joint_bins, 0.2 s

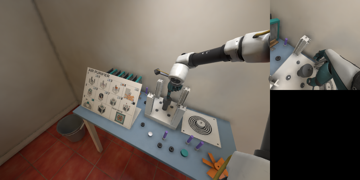R joints -24 132 96 -97 45 -92, 484 -462 190, 0 0 -100, 61 -80 0, 71, tips 15 3 124, 24 90 126, 6 90 125, -10 40 66, -21 39 60. Torso joints 269. Base. Head -24 34. Camera 122 -41 618, 70 -33 -63, -40 -91 4

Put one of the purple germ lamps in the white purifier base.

125 129 128 126 126 131 190 128 128 128 128 128 128 128 128 128 128 128 128 128 128 128 128 128 128 128 128 128
